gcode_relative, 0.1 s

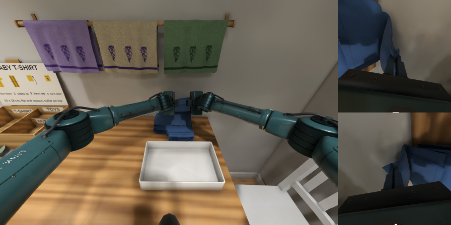R 732 -112 937, 84 18 -52, -53 1 -85, 3. L 732 -18 937, 84 -20 -51, 52 0 86, 7. Base. Head 0 35. Camera 117 0 1307, 82 0 -57, 0 -100 0

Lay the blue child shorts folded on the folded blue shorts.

T1 G91 G1 X-8.7 Y-0.3 Z-4.7 A0.0 B1.7 C0.0 S4.4
T2 G91 G1 X-8.3 Y-0.2 Z-4.6 A0.0 B1.6 C0.0 S7.2
